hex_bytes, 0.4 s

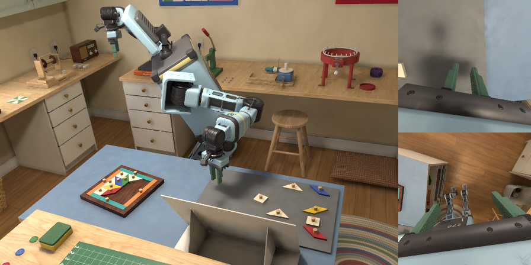R -505 524 1954, 0 100 0, -11 0 99, 110. L 1 902 1228, 0 100 0, -70 0 72, 26. Base. Camera 971, -4 48 88, 100 8 0

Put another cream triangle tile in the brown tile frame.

8008008008008008000004E048880F7F580479FC2F800800800
